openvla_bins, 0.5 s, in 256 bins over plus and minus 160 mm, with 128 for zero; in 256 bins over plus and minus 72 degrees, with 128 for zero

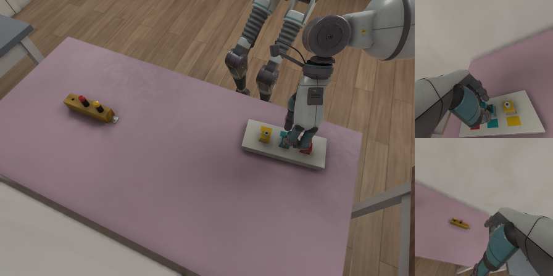R -319 -539 566, 1 47 88, -60 70 -37, 119, tips 21 -14 152, 30 130 154, 6 130 155. L 229 -14 649, -1 47 88, -1 -88 47, 23, tips 22 -36 154, 34 -80 155, 9 -79 154. Camera 648, -1 -48 -88

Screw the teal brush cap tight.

128 128 128 128 128 128 255 128 128 128 128 128 128 128 128 128 126 128 129 128 84 47 50 128 128 128 128 128 128 128 128 128
